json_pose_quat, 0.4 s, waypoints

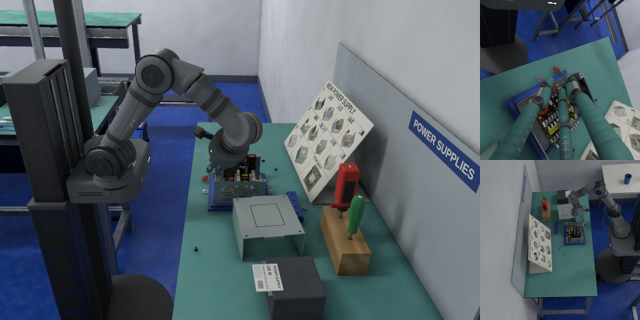R 384 -30 98, -25 66 -71, -28 65 70, 28. Base. Camera 400 -1067 688, 5 87 -48, 100 -4 3
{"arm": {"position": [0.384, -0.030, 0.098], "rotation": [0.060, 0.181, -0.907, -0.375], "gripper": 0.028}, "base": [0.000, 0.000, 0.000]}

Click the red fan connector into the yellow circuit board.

{"arm": {"position": [0.376, -0.017, 0.113], "rotation": [0.030, 0.378, -0.864, -0.333], "gripper": 0.022}}
